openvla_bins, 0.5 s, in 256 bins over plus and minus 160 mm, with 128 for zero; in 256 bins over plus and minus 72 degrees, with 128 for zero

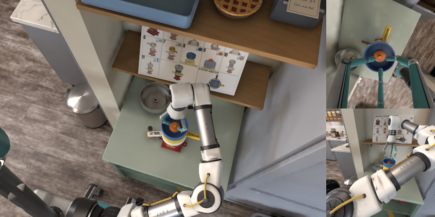R 54 65 1232, -2 40 92, -46 81 -36, 37, tips 0 -25 199, 22 12 199, -21 13 199. Base. Camera 1474, 0 -38 -93

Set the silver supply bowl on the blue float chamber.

129 120 132 128 127 127 55 128 128 128 128 128 128 128 128 128 121 131 127
